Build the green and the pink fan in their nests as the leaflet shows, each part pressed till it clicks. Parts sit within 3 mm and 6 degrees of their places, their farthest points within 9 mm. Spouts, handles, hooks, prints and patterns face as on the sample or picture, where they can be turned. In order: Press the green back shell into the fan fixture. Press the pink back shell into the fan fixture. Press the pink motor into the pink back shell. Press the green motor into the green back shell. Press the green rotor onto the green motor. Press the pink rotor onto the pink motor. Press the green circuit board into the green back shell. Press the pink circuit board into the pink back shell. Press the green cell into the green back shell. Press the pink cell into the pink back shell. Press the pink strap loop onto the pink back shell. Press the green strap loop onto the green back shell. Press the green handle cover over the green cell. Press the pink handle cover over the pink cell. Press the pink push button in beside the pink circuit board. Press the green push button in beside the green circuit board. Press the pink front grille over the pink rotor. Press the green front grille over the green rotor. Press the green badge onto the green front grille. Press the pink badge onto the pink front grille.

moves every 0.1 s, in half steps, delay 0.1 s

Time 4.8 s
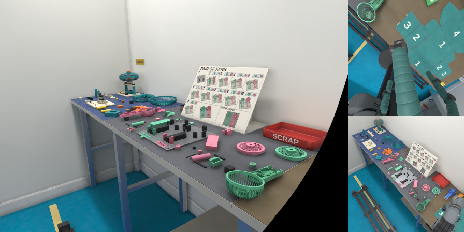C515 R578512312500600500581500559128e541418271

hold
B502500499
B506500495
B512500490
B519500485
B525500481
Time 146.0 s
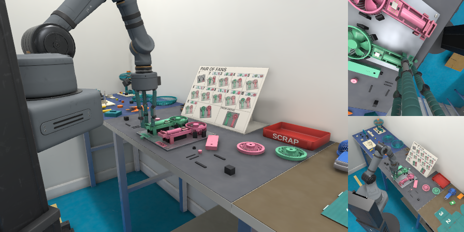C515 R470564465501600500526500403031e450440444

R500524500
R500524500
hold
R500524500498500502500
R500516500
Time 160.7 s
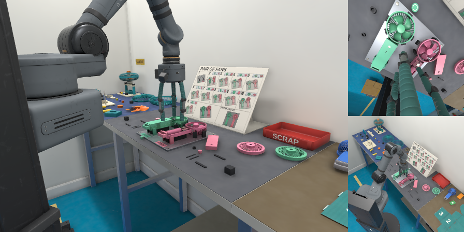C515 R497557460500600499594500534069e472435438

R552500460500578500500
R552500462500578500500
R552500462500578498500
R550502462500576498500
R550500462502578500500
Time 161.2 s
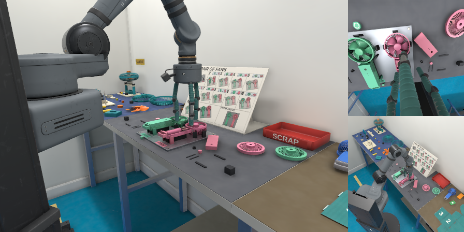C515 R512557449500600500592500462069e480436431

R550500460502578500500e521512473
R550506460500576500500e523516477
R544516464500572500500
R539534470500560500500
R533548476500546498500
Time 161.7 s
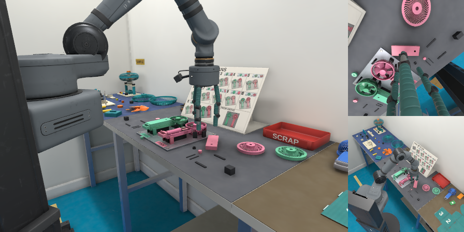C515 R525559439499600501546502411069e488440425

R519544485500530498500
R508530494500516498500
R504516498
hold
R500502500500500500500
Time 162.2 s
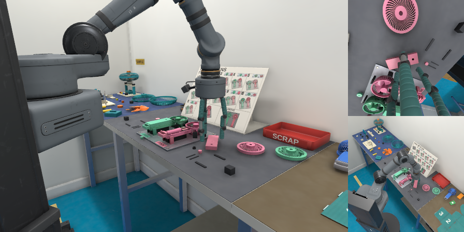C515 R528568436500600501527501404069e495447424

hold
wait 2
R500506502
R500514502
R500520502
R500520500
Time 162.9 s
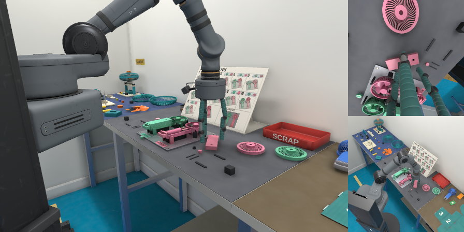C515 R528569436500600501527501404069e496448425

R502516500
R500512500
hold
hold
hold
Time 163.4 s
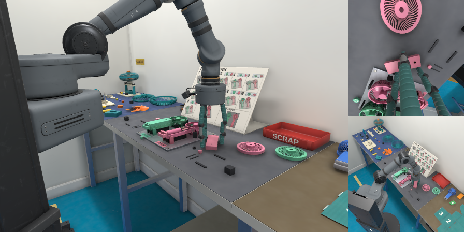C515 R529573437500600501527501404069e498451425

R500500500500500500474
hold
hold
hold
hold
hold
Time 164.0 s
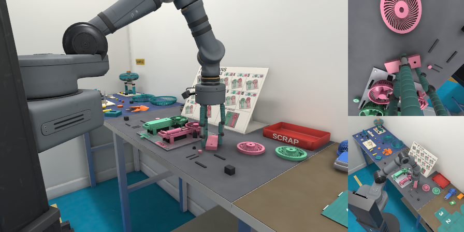C515 R529573437500600501527501404056e497451425

hold
hold
hold
hold
R500486500
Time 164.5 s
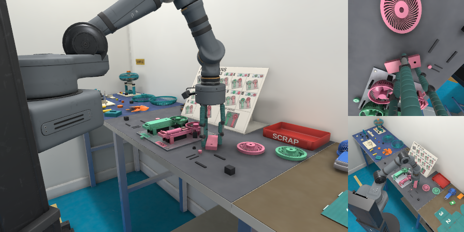C515 R529573437500600501527501404055e497451425

R500470500
R498446500500496500500
R496432500500490502500
R492438504500476502500
R486460507502462502500
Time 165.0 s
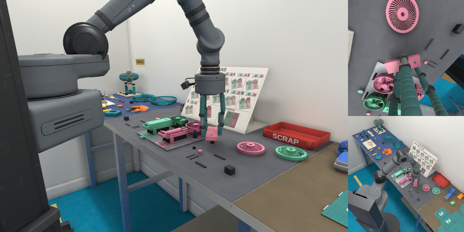C515 R528562437500600502530501405055e493444424

R480482509502446500500
R476496511502434500500
R472500511502428500500
R472500511502426500500
R473500513502424500500
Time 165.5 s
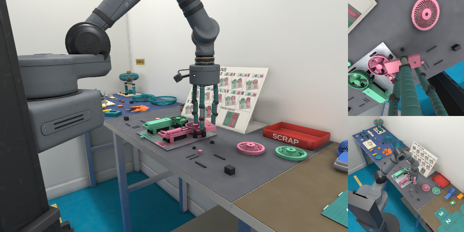C515 R523557439499600503574503432055e488438423

R471500513502424500500
R470500511502424500500
R472500511502424500500
R473500513504424500500
R473500513504424500500
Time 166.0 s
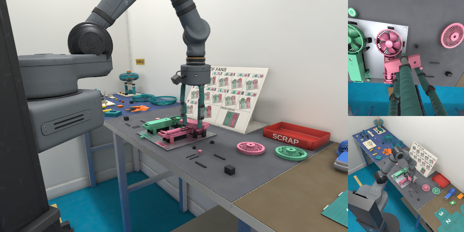C515 R515557442498600504600502497055e486436425

R472500511504424498500
R472500511504424498500
R470500511504424498500
R473502513504428498500
R476504511504436498500
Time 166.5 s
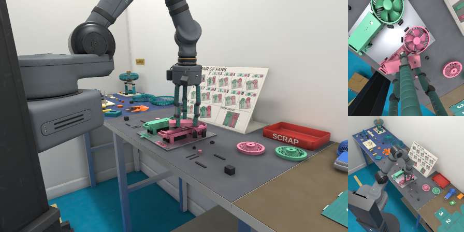C515 R507557446497600505577499563055e483434426

R480508509504446500500
R486508505502462500500
R492506502502478500500
R496504502500490500500
R498504500
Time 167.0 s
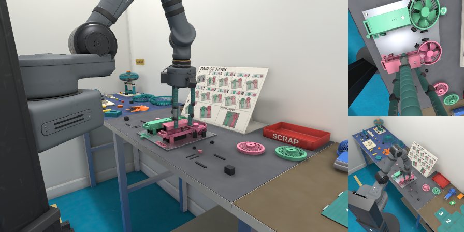C515 R503559448496600506543496590055e482434428

R500504500
R500504500
hold
hold
hold
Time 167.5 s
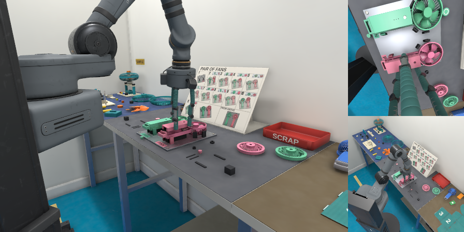C515 R503560448496600506542497591055e483435429

R500504500
R500506500
R500506500
R498504500
R498502498
R498502498
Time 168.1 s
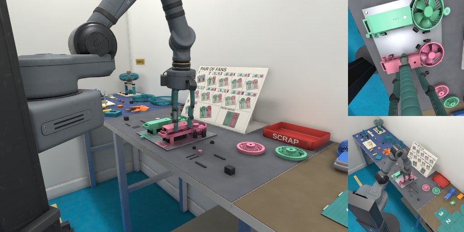C515 R502561448495600506542497591055e484435429

R498502498
R498502500
R498502502
R496502504
R498504504496500496500
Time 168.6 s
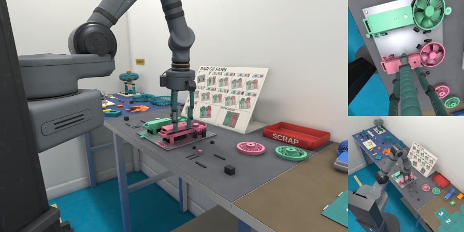C515 R502562448496600506542497591055e484435429

R500504502494500494500
R500506502494500494500
R500508502494500494500
R500506500
R502502498
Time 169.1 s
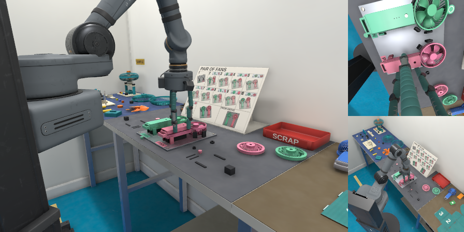C515 R502563448500600501542500591055e482436433

hold
R500502500
hold
hold
R500506500
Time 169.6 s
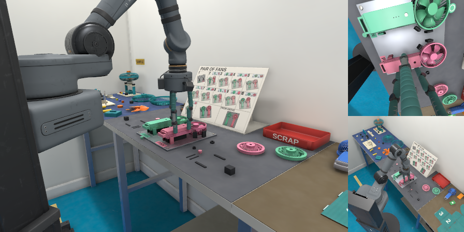C515 R502563448500600500542500591055e482437433

R500512500
R500518500
R500522500
R500526500
R500526500
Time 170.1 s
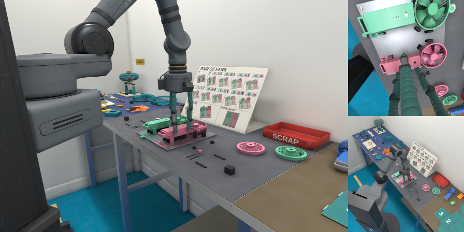C515 R502564448500600501542499591055e482437433

hold
hold
R500518500
R500510500
R500502500
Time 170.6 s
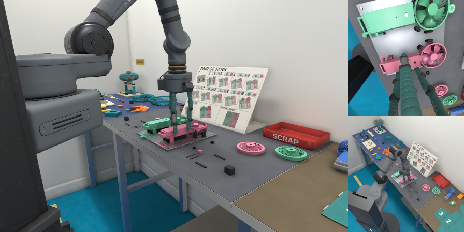C515 R502564448500600502542498591055e482437433

R500498500
R500496500
hold
hold
R500500500500500500500
hold
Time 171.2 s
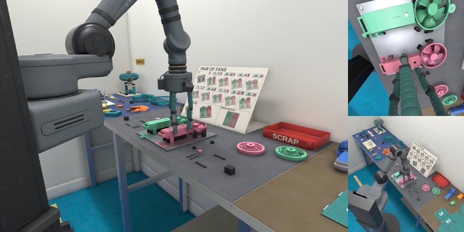C515 R502564448500600501542499591055e482437433

hold
hold
R500500500500500500510
hold
hold
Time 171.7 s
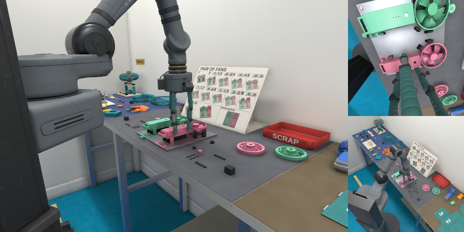C515 R502564448500600501542499591056e482437433

hold
R500496500
R500490500498500500500
R500480498
R502472496
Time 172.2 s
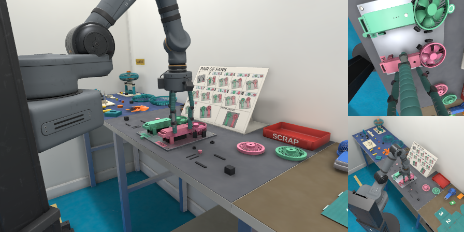C515 R502563448500600501542499591065e481436432

R507470488500502500500
R517480473500506500500
R524490457500508502463
R533496442500510502500
R539502432500512500500
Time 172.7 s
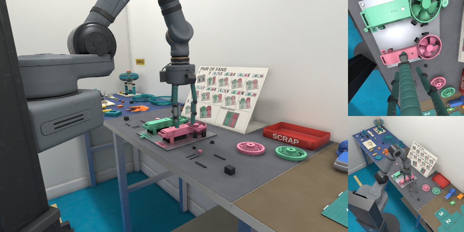C515 R505557443500600501545499589065e480432426

R541510428500512500500
R541524432498512500500
R535546440498512500500
R528556453500508500500
R517546469500506498500
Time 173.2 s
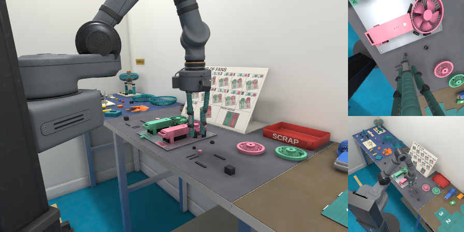C515 R516562425500600500555500584028e493435417

R509528482
R502514494
hold
R502502500
hold
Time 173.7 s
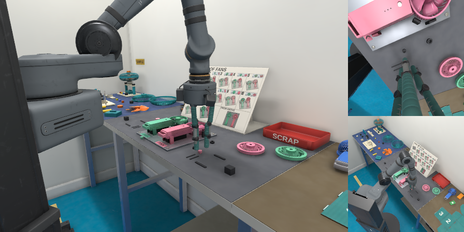C515 R518569420500600500557499582028e500440415

hold
hold
R500506500
R500512500498500500500
R500516500
R500516500
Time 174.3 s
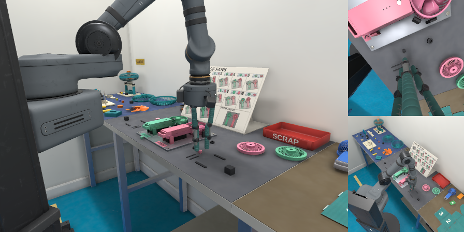C515 R518571420500600500557500582028e501441415

R500512500
R500508500
R500504500
R500502500
hold
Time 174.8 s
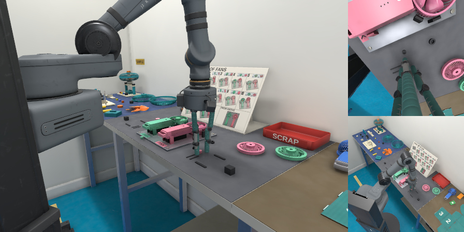C515 R518574420500600499557500582028e503443416

R500500500500500500472
hold
hold
hold
hold
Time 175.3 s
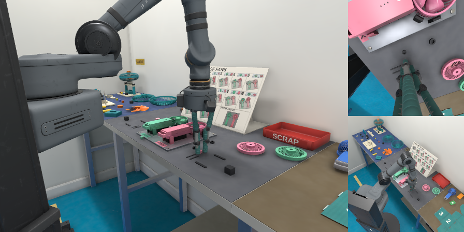C515 R518574420500600499557500582013e503443416

hold
hold
hold
hold
hold
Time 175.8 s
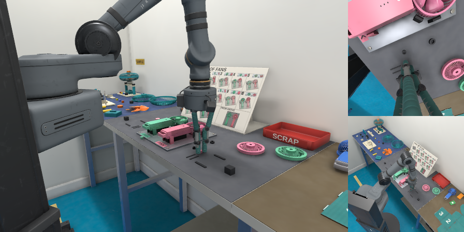C515 R518574420500600499557500582011e503443416

R498486502
R496468508
R493444520500502500500
R488428539
R479434559500504502500
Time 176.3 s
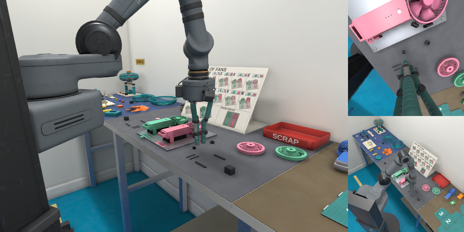C515 R517565423501600500558500582011e498438416

R471452577500504502500
R468478590500504502500
R468496594500504500500
R472506583502504500500
R477510569502504500500
